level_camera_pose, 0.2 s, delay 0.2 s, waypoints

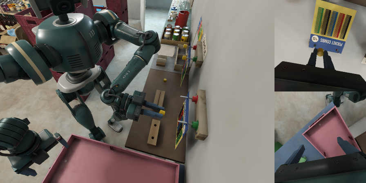R -313 524 140, 0 100 0, 65 0 76, 110. L 87 453 285, 96 12 -26, 27 -1 96, 21. Base. Camera 706, 0 76 65, 100 0 0
R422631285500600500565500576110 L522613321596512474527499596021 B500500500

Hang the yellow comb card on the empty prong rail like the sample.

L523611315596491473527500596000
